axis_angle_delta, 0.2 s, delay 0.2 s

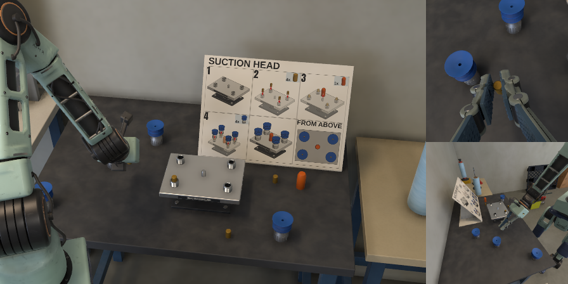R 468 -238 918, 67 -19 -71, -26 -97 1, 13. Base. Camera -705 -160 1930, 74 -20 -64, -26 -97 0

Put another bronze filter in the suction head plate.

position: -2.9 -9.0 3.1; rotation: 0.02 0.00 -1.00 10.7; gripper: 0.0
base: 0.0 0.0 0.0
